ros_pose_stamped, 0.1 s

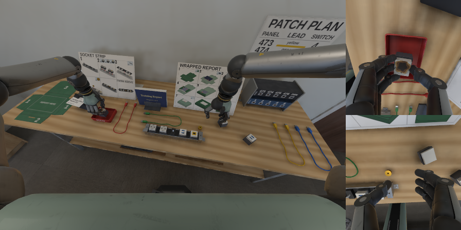R 520 -234 897, 0 0 -100, -16 -99 0, 52, tips 0 -36 145, 23 33 146, 0 34 147, -23 34 147. L 614 466 848, 1 -1 -100, 99 -14 1, 29, tips 0 21 143, 23 -23 147, 0 -25 147, -23 -13 144. Base. Head 0 52. Camera 131 1 1419, 61 0 -79, 0 -100 0
right_pose: {position: {x: 0.5200, y: -0.2343, z: 0.8972}, orientation: {x: 0.997, y: -0.078, z: -0.001, w: 0.001}}
right_gripper: {position: 0.0524}
right_thumb: {thumb_x: 0.0000, thumb_y: -0.0357, thumb_z: 0.1449}
right_index: {index_x: 0.0230, index_y: 0.0335, index_z: 0.1464}
right_middle: {middle_x: 0.0000, middle_y: 0.0344, middle_z: 0.1468}
right_ring: {ring_x: -0.0230, ring_y: 0.0343, ring_z: 0.1468}
left_pose: {position: {x: 0.6138, y: 0.4661, z: 0.8483}, orientation: {x: 0.756, y: 0.655, z: 0.001, w: 0.004}}
left_gripper: {position: 0.0289}
left_thumb: {thumb_x: 0.0000, thumb_y: 0.0215, thumb_z: 0.1434}
left_index: {index_x: 0.0230, index_y: -0.0234, index_z: 0.1465}
left_middle: {middle_x: 0.0000, middle_y: -0.0251, middle_z: 0.1469}
left_ring: {ring_x: -0.0230, ring_y: -0.0132, ring_z: 0.1436}
base: {forward: 0.0000, left: 0.0000, turn_left: 0.000}
head: {pan: 0.002, tilt: 0.908}

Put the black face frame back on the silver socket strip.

right_pose: {position: {x: 0.5199, y: -0.2345, z: 0.8971}, orientation: {x: 0.997, y: -0.078, z: -0.001, w: 0.000}}
right_gripper: {position: 0.0522}
right_index: {index_x: 0.0230, index_y: 0.0337, index_z: 0.1464}
right_middle: {middle_x: 0.0000, middle_y: 0.0349, middle_z: 0.1470}
right_ring: {ring_x: -0.0230, ring_y: 0.0340, ring_z: 0.1467}
left_pose: {position: {x: 0.6100, y: 0.4637, z: 0.8857}, orientation: {x: 0.757, y: 0.653, z: 0.001, w: 0.004}}
left_gripper: {position: 0.0138}
left_thumb: {thumb_x: 0.0000, thumb_y: 0.0085, thumb_z: 0.1389}
left_index: {index_x: 0.0230, index_y: -0.0099, index_z: 0.1425}
left_middle: {middle_x: 0.0000, middle_y: -0.0091, middle_z: 0.1418}
left_ring: {ring_x: -0.0230, ring_y: -0.0202, ring_z: 0.1461}
base: {forward: -0.0002, left: 0.0000, turn_left: 0.000}
